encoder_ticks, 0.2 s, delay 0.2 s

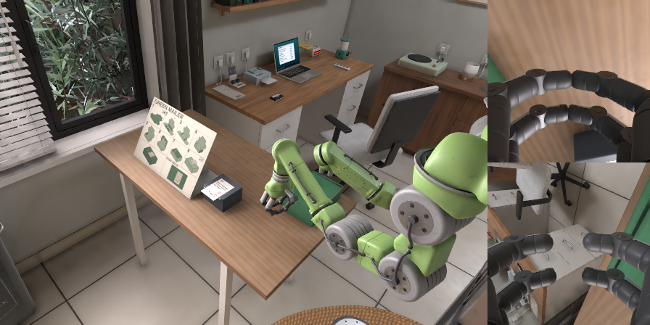R joints -15 -2 32 79 88 122 30, 546 -272 144, 27 -72 -64, -22 60 -76, 24, tips 18 -20 131, 18 20 130, -18 20 130, -18 -20 130. L joints -11 -9 67 55 121 147 26, 504 116 138, 0 0 -100, 27 96 0, 0, tips 18 8 131, 18 -4 131, -18 -6 132, -18 6 131. Torso joints 718. Base. Camera 17 784 953, 56 -57 -60, -67 -74 7
1879,2031,2412,2947,3049,3431,2387,24,18,-20,131,18,20,130,-18,20,130,-18,-20,130,1924,1945,2805,2672,3423,3719,2347,0,18,8,131,18,-4,131,-18,-6,132,-18,6,131,718,0,0,2048

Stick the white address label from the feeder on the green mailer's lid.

1879,2032,2412,2946,3049,3431,2387,25,18,-20,131,18,20,130,-18,20,130,-18,-20,131,1925,1946,2804,2671,3423,3718,2347,0,18,5,130,18,-1,129,-18,-2,129,-18,1,129,718,11,113,2021
